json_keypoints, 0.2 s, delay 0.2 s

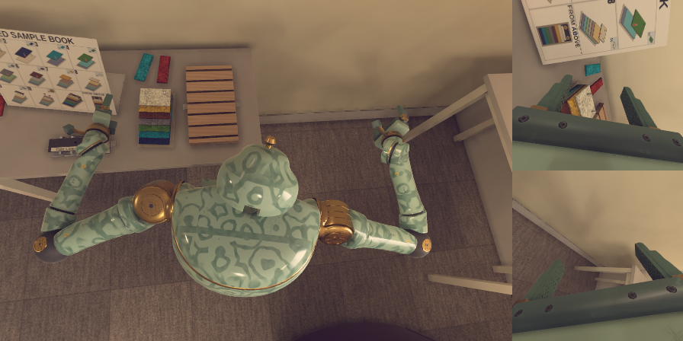R 478 -488 204, 82 -21 -53, 46 -30 84, 110. L 392 522 166, 89 18 -42, 45 -34 83, 76. Base. Camera -33 41 1102, 27 -7 -96, 11 -99 10
{"right": {"points": [379.3, -463.2, 267.2, 448.4, -469.1, 149.7, 508.0, -507.6, 258.6]}, "left": {"points": [285.1, 501.2, 216.2, 413.9, 506.2, 206.0, 370.5, 538.4, 126.6]}, "base": [0.0, 0.0, 0.000]}

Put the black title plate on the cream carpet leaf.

{"right": {"points": [379.0, -463.0, 267.5, 448.1, -468.9, 149.9, 507.8, -507.3, 258.8]}, "left": {"points": [262.0, 533.2, 217.1, 388.3, 552.9, 198.1, 334.7, 599.9, 133.6]}, "base": [-0.1, 0.2, 0.000]}
